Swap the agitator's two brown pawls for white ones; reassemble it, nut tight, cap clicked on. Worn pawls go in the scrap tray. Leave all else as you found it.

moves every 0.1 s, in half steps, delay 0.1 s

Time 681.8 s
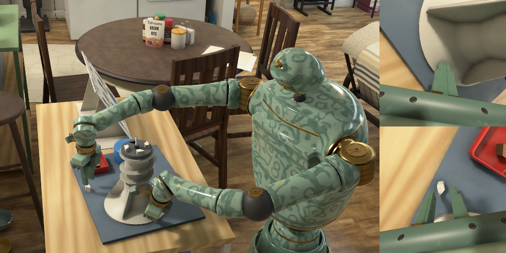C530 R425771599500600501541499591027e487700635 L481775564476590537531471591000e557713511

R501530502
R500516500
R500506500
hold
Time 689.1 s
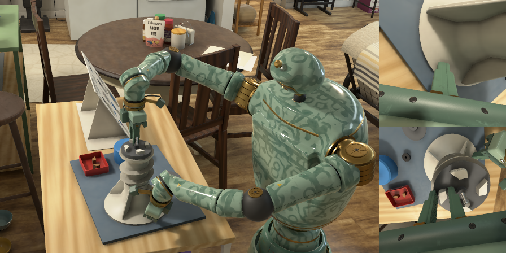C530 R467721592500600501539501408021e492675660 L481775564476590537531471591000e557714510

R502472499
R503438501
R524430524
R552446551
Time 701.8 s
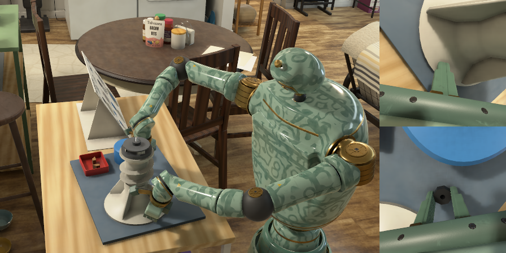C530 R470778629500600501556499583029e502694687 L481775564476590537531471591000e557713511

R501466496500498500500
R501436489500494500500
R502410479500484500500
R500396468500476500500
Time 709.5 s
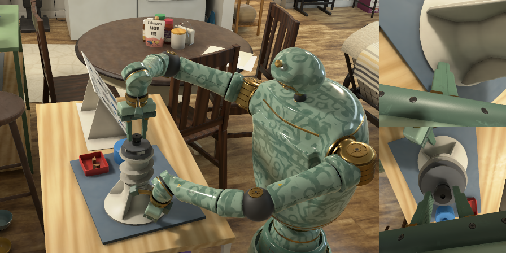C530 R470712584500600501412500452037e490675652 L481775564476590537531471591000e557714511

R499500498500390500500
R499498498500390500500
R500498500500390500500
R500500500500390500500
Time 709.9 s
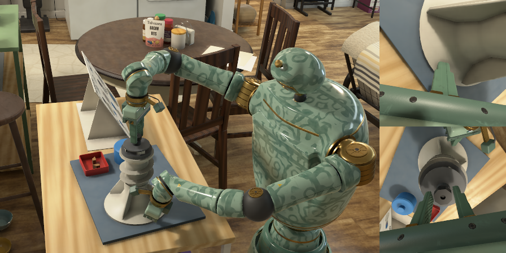C530 R470712584500600501478500402037e491672652 L481775564476590537531471591000e557714511

R500500500500390500500
R500498500500390500500
R498500501500390500500
R500500500500390500500
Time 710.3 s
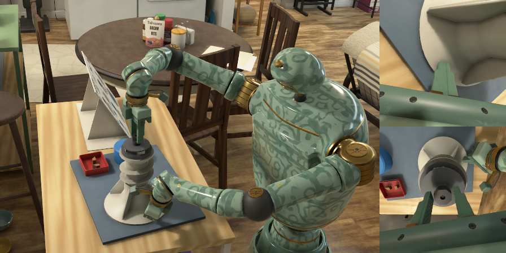C530 R470712584500600500559501419037e492669653 L481775564476590537531471591000e557714511

R500500500500390500500
R500500500500390500500
R500498500500390500500
R500500500500390500500
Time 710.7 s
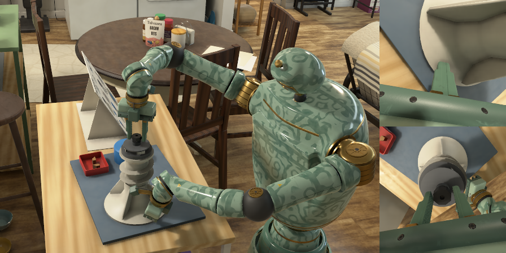C530 R470712584500600500600500491037e493667653 L481775564476590537531471591000e557714511

R500500500500390500500
R498500501500388500500
R500498500502388499500
R500500500502398499500
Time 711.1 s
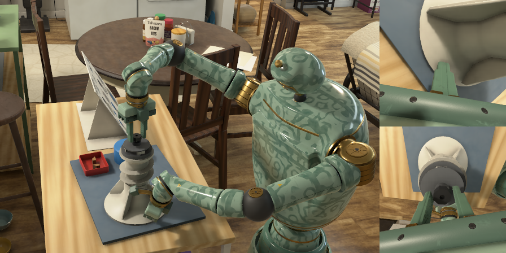C530 R470712584500600500572500569037e494665653 L481775564476590537531471591000e557714511

R498500501500438500500
R498500501500480500500
hold
R500500500500500500500
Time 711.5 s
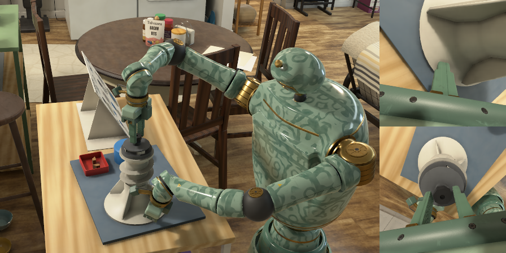C530 R470712584500600501541499591037e494664653 L481775564476590537531471591000e557714511

R500500500500500500489
hold
hold
hold
R500500500500506500500
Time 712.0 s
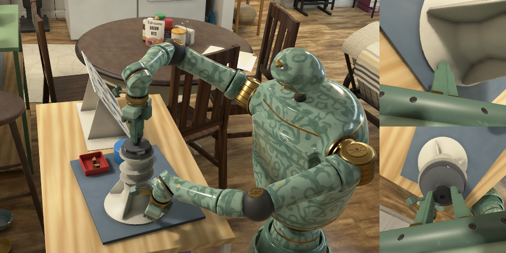C530 R470712584499600501541499591029e494664652 L481775564476590537531471591000e557714511

R500500500500532500500
R500500500500564500500
R500500500500590500500
R501500502498606501500
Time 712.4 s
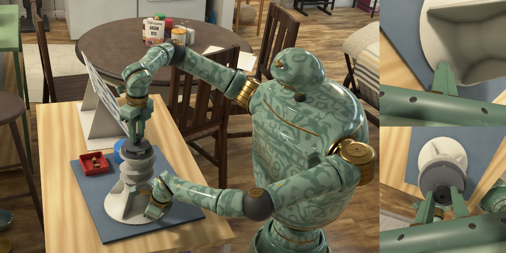C530 R470712584499600501563500578029e494664652 L481775564476590537531471591000e557714511

R501500502498612501500
R501500502500614500500
R501500502500616500500
R501500502500616500500
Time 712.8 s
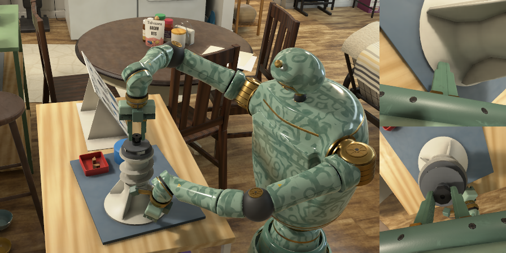C530 R469712584499600501600501505029e493667653 L481775564476590537531471590000e557714511

R501500502500616500500
R501500502498616501500
R503500501498614501500
R503500501500614500500
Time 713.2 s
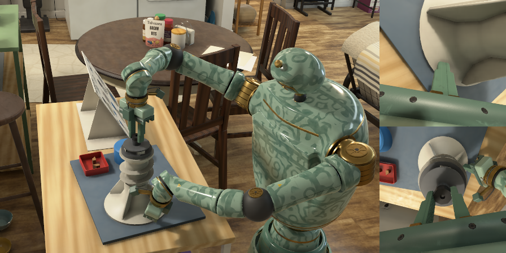C530 R469713584500600500567501426029e492669653 L481775564476590537531471590000e557714511

R503500501500614500500
R503500501500616500500
R503500501499616498500
R503500501499614498500
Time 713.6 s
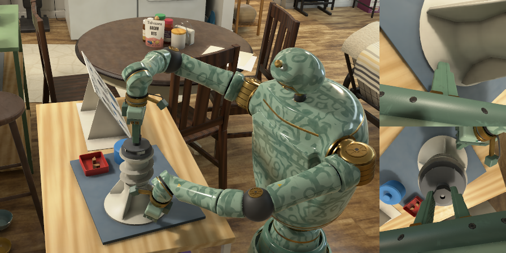C530 R469713584499600501485500401029e491672653 L481775564476590537531471591000e557714511

R503500501500614500500
R502500499500616500500
R502500499498616501500
R500500500498614501500
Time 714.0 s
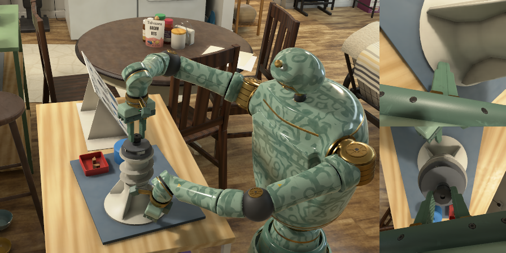C530 R469713584499600501414500449029e490675652 L481775564476590537531471591000e557714511

R500500500498616501500
R500500500498608501500
R500500500498566501500
R500500500500522500500
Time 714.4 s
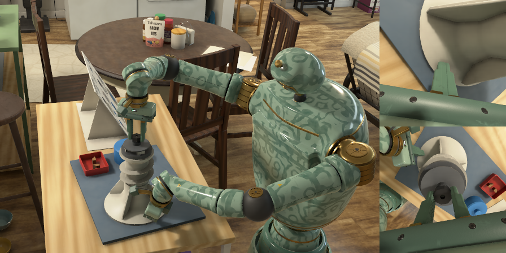C530 R470713584500600501405499532029e489679651 L481775564476590537531471591000e557714511

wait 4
R498500501
hold
hold
R498500501500482500510
R498500501500460500508
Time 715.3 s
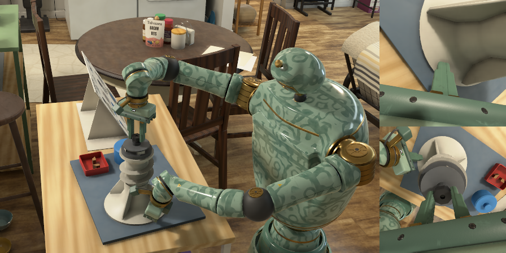C530 R470713584500600501409499541029e489679651 L481775564476590537531471591000e557714511

R498500501500428500500
R500500500500398500500
R502500499500386500500
R500500500500384500500
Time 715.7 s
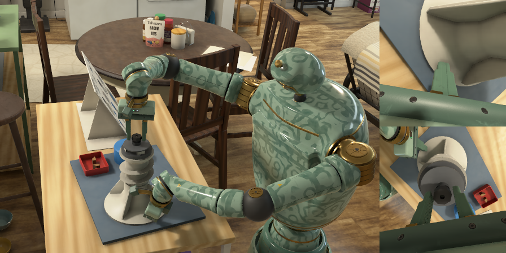C530 R469713584499600500401500489037e490677652 L481775564476590537531471591000e557714511

R500500500502384499500
R500500500502386499500
R500500500500386500500
R500500500500384500500
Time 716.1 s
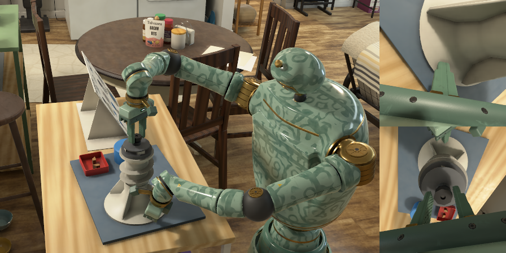C530 R470713584500600501446501416037e491673652 L481775564476590537531471591000e557714511

R498500501500384500500
R500500500500384500500
R500500500500384500500
R500500500500384500500
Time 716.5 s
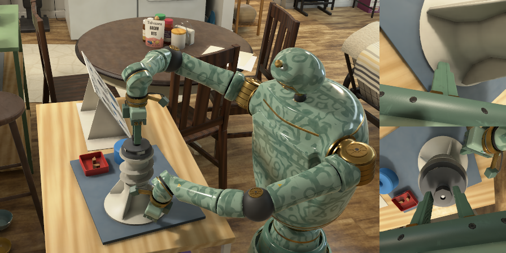C530 R470713584499600500531501405037e492670653 L481775564476590537531471591000e557714511

R500498500502386499500
R500498500502386499500
R500500500500384500500
R498500501500384500500
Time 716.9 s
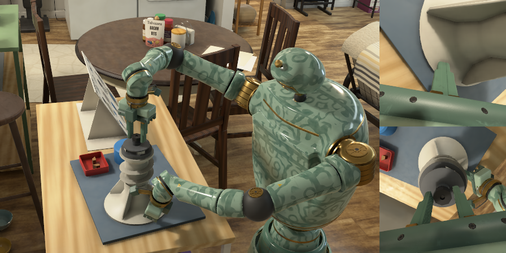C530 R470713584499600501593501464037e493667653 L481775564476590537531471591000e557714511

R498500501500384500500
R499500498499384498500
R500500500502384499500
R500500500502384499500
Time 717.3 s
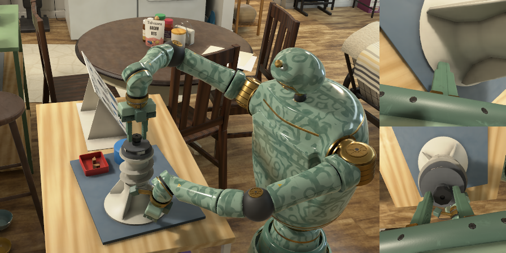C530 R470713584500600500587500550037e494666653 L481775564476590537531471591000e557714511

R500500500500384500500
R498500501500386500500
R500500500500384500500
R500500500500394500500
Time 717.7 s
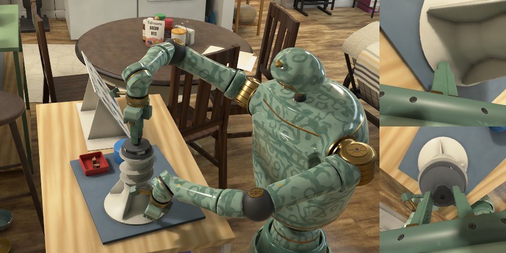C530 R470713584499600501515499599037e494664653 L481775564476590537531471591000e557714511

R500500500502434499500
hold
R500500500500496500500
hold
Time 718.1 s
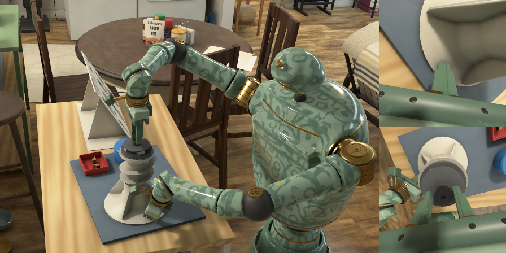C530 R470713584499600501465499594037e495663652 L481775564476590537531471591000e557714511

hold
R500500500500502500489
hold
hold
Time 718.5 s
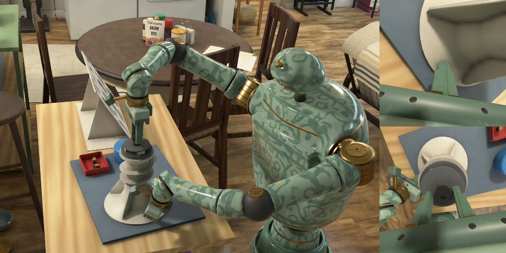C530 R470713584499600501464499593029e495663653 L481775564476590537531471591000e557714511

hold
R500500500500504500496
R500500500500532500500
R499500498499562498500
R500500500500588500500
